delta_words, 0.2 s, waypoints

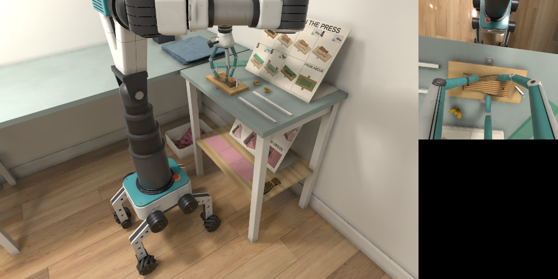R 46 541 1117, -2 100 0, -16 0 99, 55, tips 0 -33 199, 29 16 199, -31 18 199. Base. Camera 1382, -3 63 77, 100 5 0

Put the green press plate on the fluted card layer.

R left 1 up 10 close 1t500500501i500500501m502499501 B500500500
